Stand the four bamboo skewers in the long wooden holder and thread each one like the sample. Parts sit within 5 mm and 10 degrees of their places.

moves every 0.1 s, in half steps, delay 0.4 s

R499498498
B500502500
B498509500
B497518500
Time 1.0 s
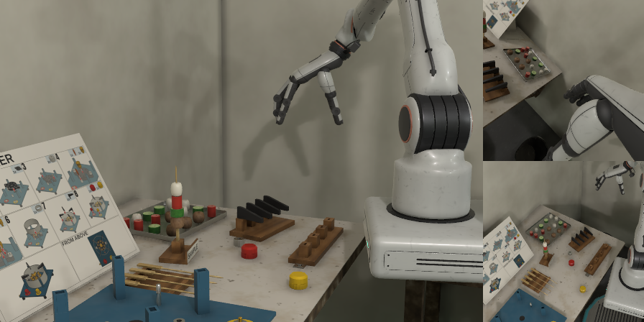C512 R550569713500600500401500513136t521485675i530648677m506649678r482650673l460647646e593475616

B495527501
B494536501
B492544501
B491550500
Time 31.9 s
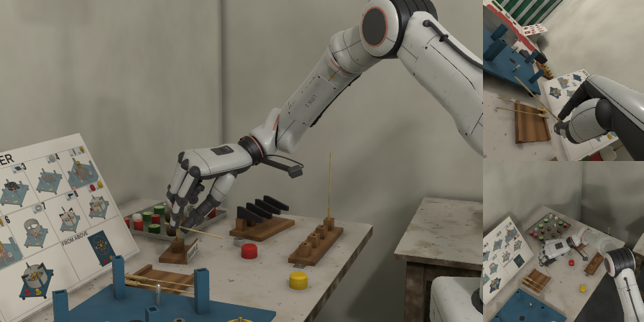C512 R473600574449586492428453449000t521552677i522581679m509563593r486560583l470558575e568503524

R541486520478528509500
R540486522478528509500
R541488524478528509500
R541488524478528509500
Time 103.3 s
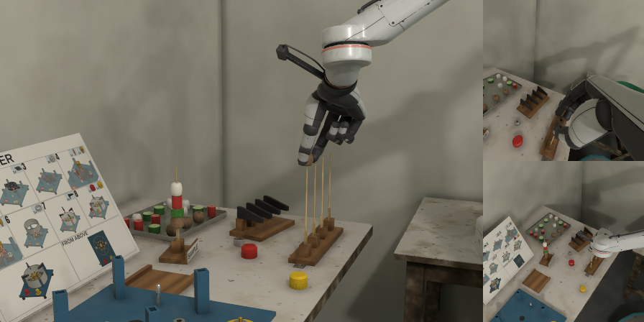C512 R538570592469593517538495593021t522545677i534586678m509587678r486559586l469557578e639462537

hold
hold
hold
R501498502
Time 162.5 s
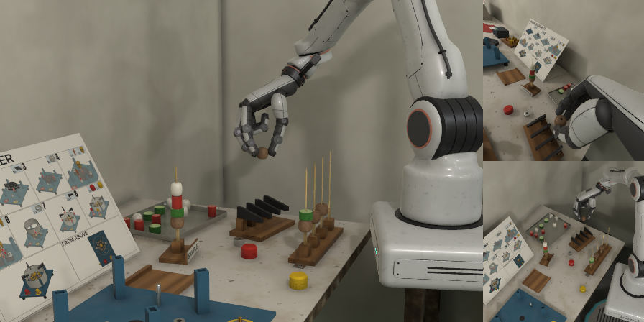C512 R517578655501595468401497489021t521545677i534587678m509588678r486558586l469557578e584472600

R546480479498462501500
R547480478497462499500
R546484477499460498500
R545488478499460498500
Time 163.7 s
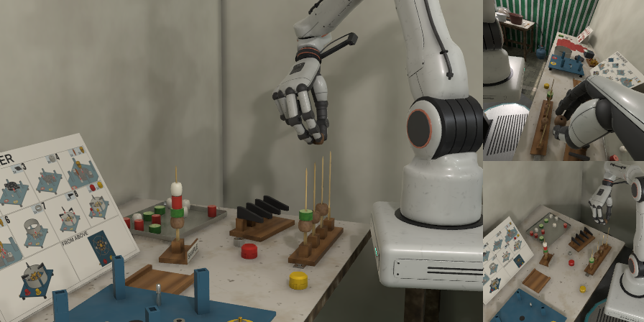C512 R549568642525595480442498418021t521545677i534587678m509588678r486558586l469557578e585471597

R500500500500500500500
hold
hold
R499508498
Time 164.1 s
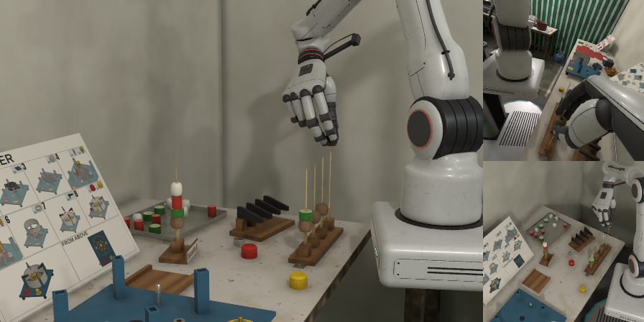C512 R555568639528595484458497409021t521545677i534587678m509588678r486558586l469557578e585470595

R499516498
R501516497
R501512497
hold
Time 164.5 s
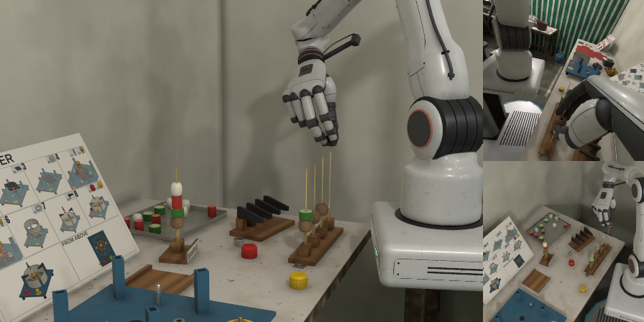C512 R555569640528595484457497410021t521545677i534587678m509588678r486558586l469557578e585470595

hold
hold
R501522497
R501546497
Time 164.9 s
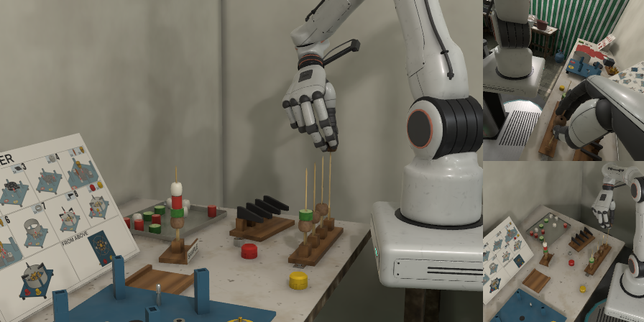C512 R555572640528595484457497410021t521545677i534587678m509588678r486558586l469557578e584471597

R502568499
R500578500
R501584497
R501586497
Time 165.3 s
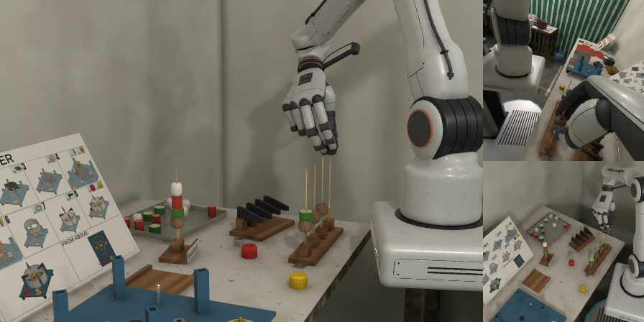C512 R555575639528595484457497410021t521545677i534587678m509588678r486558586l469557578e584471597

R500574500
R500562500
R501542497
R501526497t500502499m500499499
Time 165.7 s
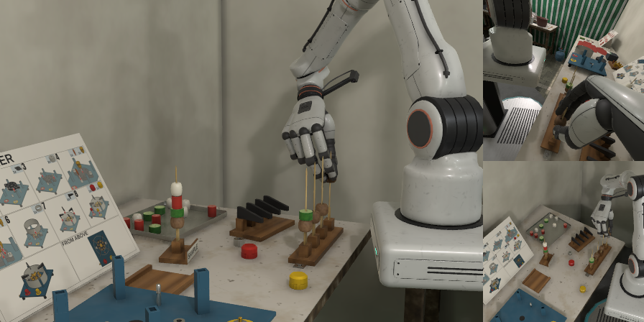C512 R555593639529594483457497410021t521545677i534587678m509588678r486558586l469557578e581475604

R499510498t500501500i500499500
Rt500499500i500501500m500501500
Rt500499500i500502500m500502500
Rt500498500i500503500m500503501
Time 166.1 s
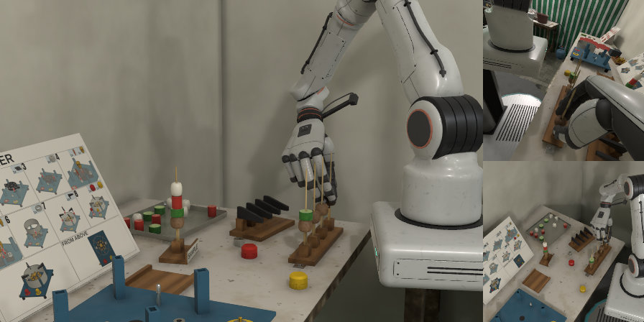C512 R555605640529594483457497410021t521545677i534587678m509588678r486558586l469557578e578480611

Rt500497500i500503500m500503500
Ri500503500r500500501l500500501
Rr500500503l500500502
hold
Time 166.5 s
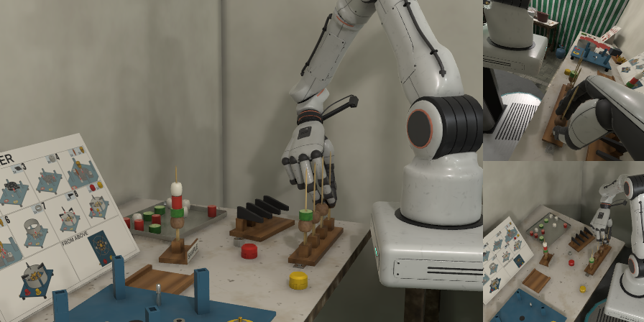C512 R555606640528595484457497410024t521544677i534589678m509589678r486558586l469557578e578481611

Rr500500503l500500502
Ri500499500r500500503l500500502
Rl500500502
Rr499500503l501500502
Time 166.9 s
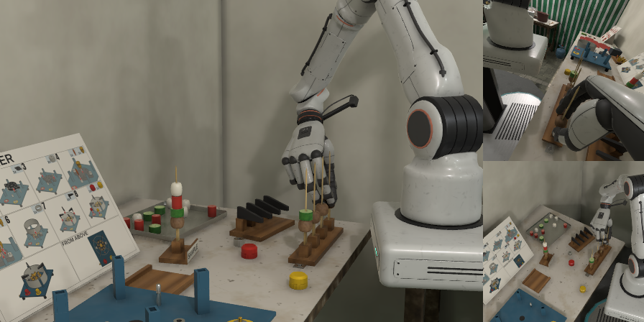C512 R555606640528595484457498410030t521541677i534592678m509592678r486558588l469557580e578481611

R502494499l501500502
R501474497r500499502
R501448497l501499501
R499420498
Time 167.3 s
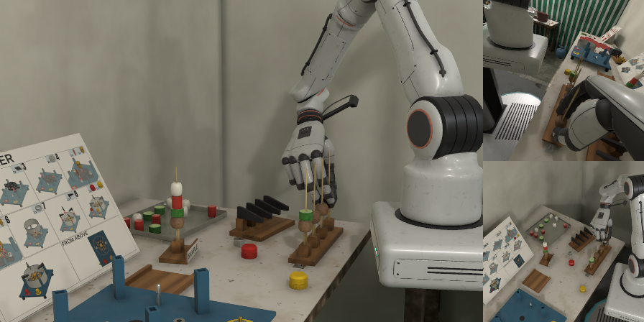C512 R555606640528595484457498410029t521541677i534591678m509592678r486558591l469557582e578481611

R502404499
R501396497
R497396499
R474406506500508500500
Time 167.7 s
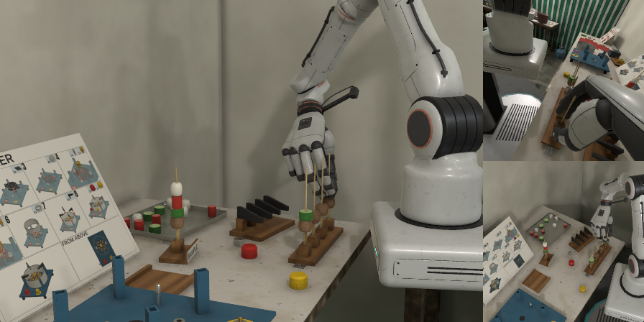C512 R555598639528595484457498410029t521541677i534591678m509592678r486557594l470556584e579478608

R448426513500514500500
R421462517499520498500
R405494521500524500500
R399512522503526501500
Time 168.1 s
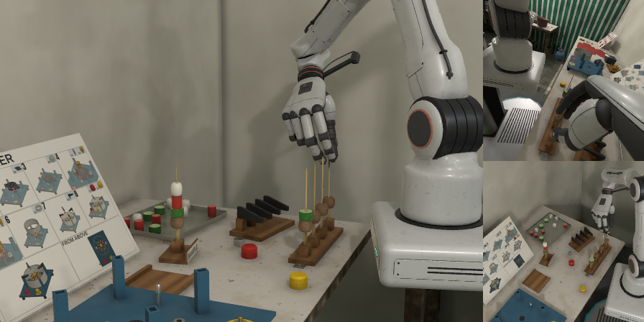C512 R554577640527595485457498410029t521541677i534591678m509592678r486557594l470556584e583472599

R397518522503526501500
R397524522504526503500
R400530523504524503500
R403534522504524504500
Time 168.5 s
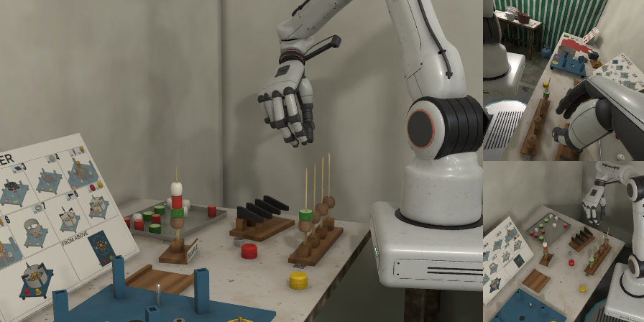C512 R537570644525595482444499417029t521541677i534591678m509592678r486557594l470556584e580473600

R403538520504524504500
R407540520504522504500
R407544520504522504500
R408548522504522504500
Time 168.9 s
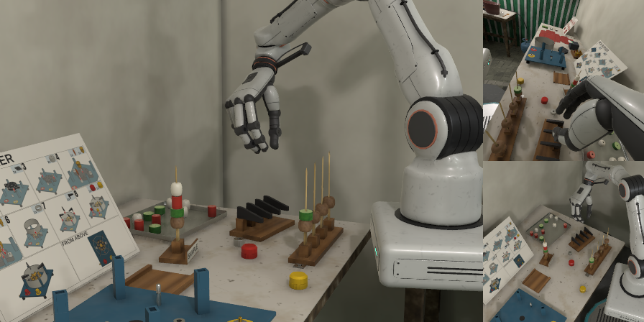C512 R515575649521595479430500429029t521541677i534591678m509592678r486557594l470556584e573479607

R410550521504520504500
R410552521504520504500
R409552519504522504500
R411550520506522504500
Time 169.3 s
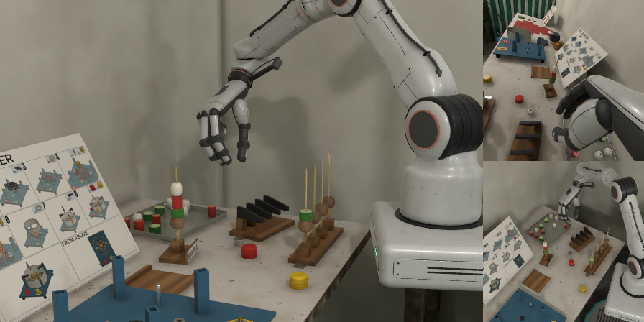C512 R494584654517596477419500441029t521541677i534591678m509592678r486557594l470556584e565487613

R409550519506522504500
R411552518504520504500
R411552520504520504500
R414550521504522504500
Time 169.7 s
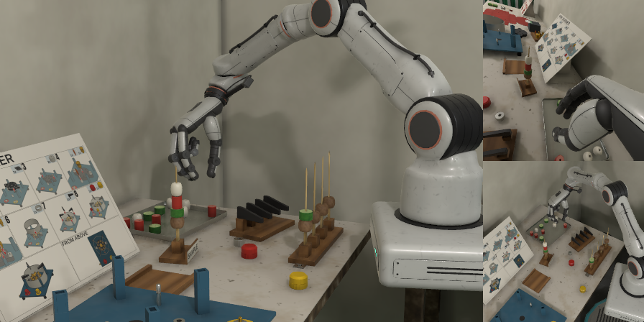C512 R475595659513596476411500454029t521541677i534591678m509592678r486557594l470556584e556498618

R417546517504520504500
R433538513504516504500
R453526508504512504500
R476512505
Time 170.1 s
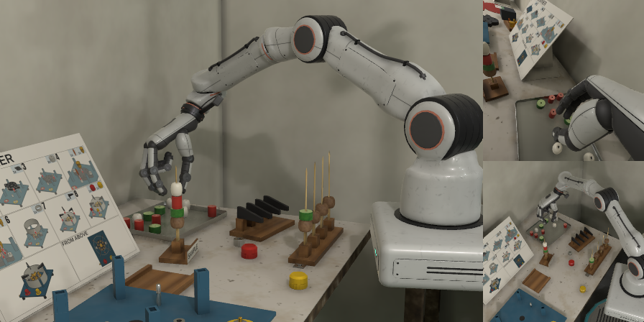C512 R455606663509597477405501468029t521541677i534591678m509592678r486557594l470556584e547512621

hold
hold
hold
R500512500
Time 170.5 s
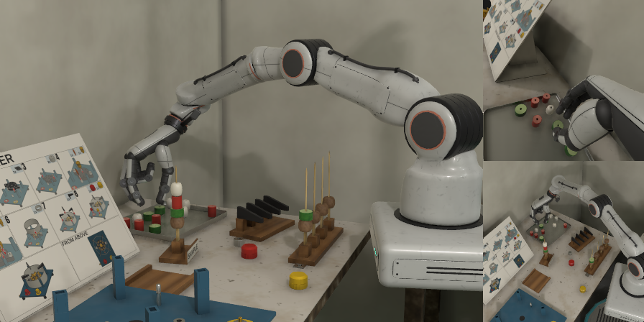C512 R442613666505597477403500477029t521541677i534591678m509592678r486557594l470556584e541525622

R501522502
R503528501
R502524499
R501522497
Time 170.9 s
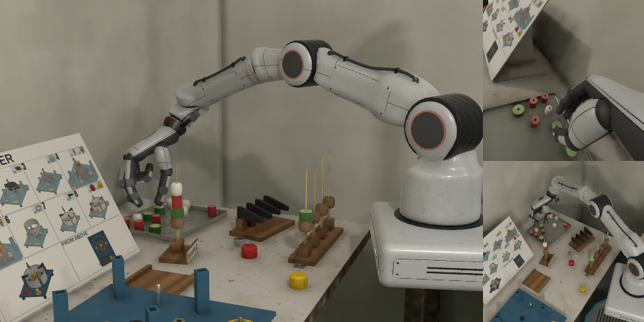C512 R442614667504597478403499478029t521541677i534591678m509592678r486557594l470556584e540525622

R501518497
R502510499
hold
hold
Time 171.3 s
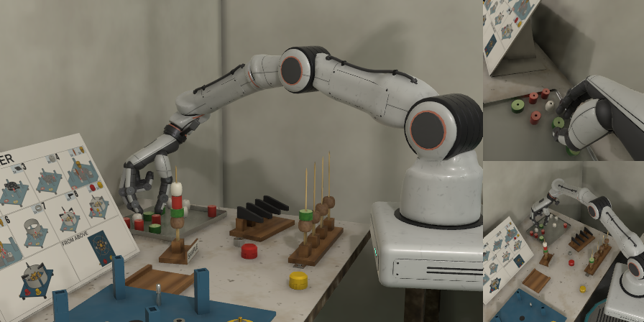C512 R442620667504597478402499478029t521541677i534591678m509592678r486557594l470556584e540529623

Rt500503500i500496500m500498500
Rt500505500i500494500m500495500
Rt500505500i500494500
Rt500500499i500499500m500496501
Rt500499499m500496500
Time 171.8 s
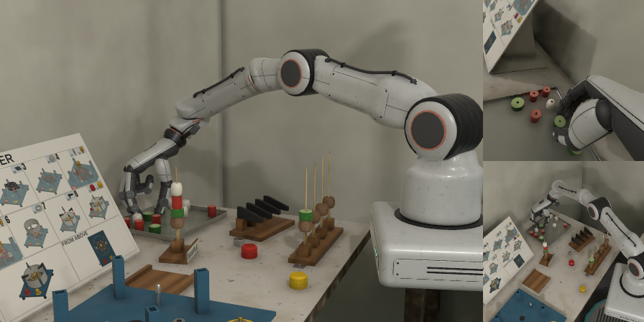C512 R441622667504598478403499478029t521541677i534591678m509592678r486557594l470556584e539530623

Rm500495500
Rm500495500
Rt501502500i499497499m500500499
Rt501505499i499496499r500501497l500500498
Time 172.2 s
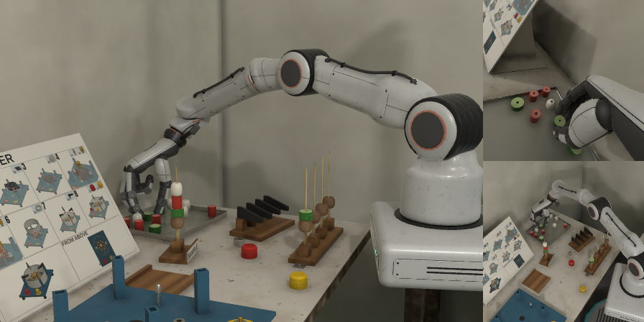C512 R441622667504598478402499478023t521544677i534588679m509587678r486557594l470556584e539530623

Rm500500499r500500496l500500496
Rt500505499r500500496
Rr500500496l501501497
Rl500501498
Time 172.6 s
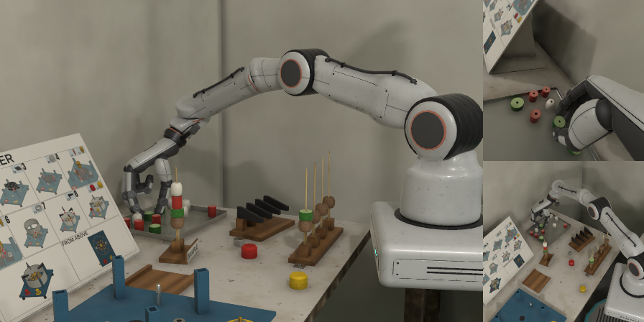C512 R441622667504598478402499478023t521541676i534587678m509583678r486557594l470556584e539530623

R503494496r499501497l500501498
R501474497
R503448496
R519430488500494500500
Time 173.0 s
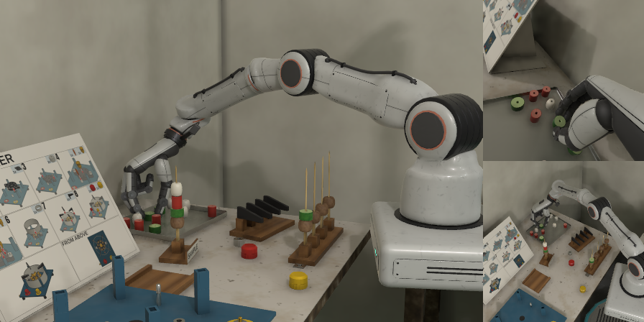C512 R442622667504598478402499478021t521543676i534586678m509584677r486557589l470556580e539530623

R539428476500488500500
R561434465500484500500
R576440455500480500500
R583444452500476500500
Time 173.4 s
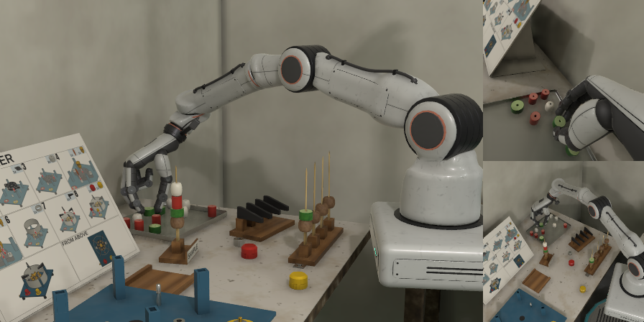C512 R442617667504597478402499478021t521543676i534586678m509585677r486558587l469557578e540527623

R582446450497476499500
R582446450496476497500
R584446449498476496500
R583446452498476496500
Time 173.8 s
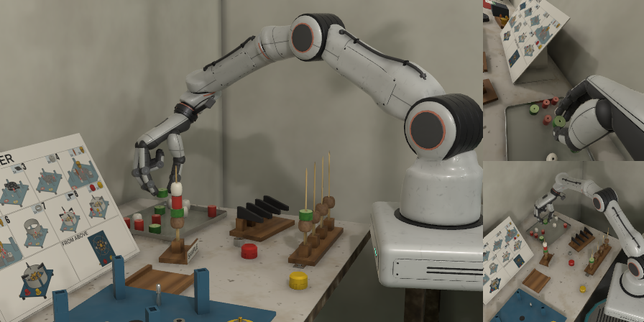C512 R453603660506598480406499467021t521543676i534586678m509585677r486558587l469557578e546508618

R583446452496476497500
R583448452497476499500
R584448449497476499500
R584450449496476497500
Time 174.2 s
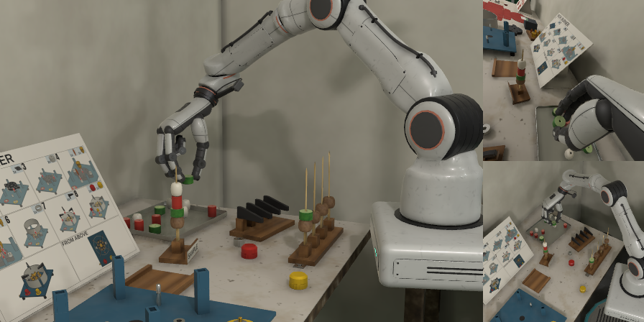C512 R471592650509598482412499452021t521543676i534586678m509585677r486558587l469557578e555492611

R586454448498474496500
R588460449498472496500
R590464448496472497500
R590470448496472497500
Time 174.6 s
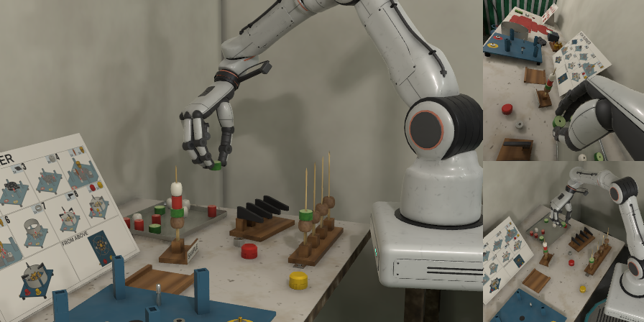C512 R488582640511598483422498438021t521543676i534586678m509585677r486558587l469557578e565480603

R589476446498472496500
R591482445498472496500
R595486444496472497500
R594492446496472497500
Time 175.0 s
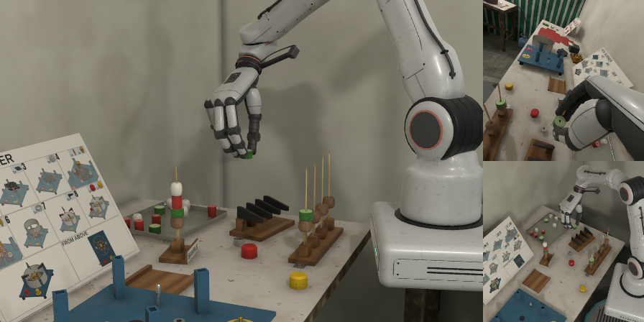C512 R507573629514598486436499424021t521543676i534586678m509585677r486558587l469557578e575472593

R585498451497472499500
R568502461496478497500
R546502472498484496500
R526502485
